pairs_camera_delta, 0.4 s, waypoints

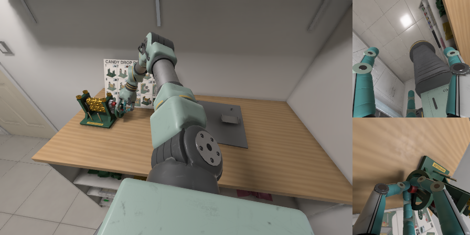R -315 -41 801, -47 76 46, -87 -49 -8, 12, tips 0 -11 143, 15 -2 144, -16 -3 144. L -424 126 83, 0 74 67, 18 -66 73, 142, tips 0 82 147, 71 -41 147, -71 -41 147. Base. Head -80 42. Camera 583, 0 -74 -67

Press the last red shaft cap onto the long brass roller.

R: position x=+8 y=+2 z=-2 rotation rx=+0.0 ry=-0.3 rz=+0.3 grip=+2 thumb thumb_x=+0 thumb_y=-3 thumb_z=+0 index index_x=+2 index_y=-1 index_z=-1 middle middle_x=-1 middle_y=-1 middle_z=-1 | L: position x=+0 y=+1 z=+0 | base forward=+0 left=+0 turn_left=+0.1 | head pan=+0.1 tilt=+0.0
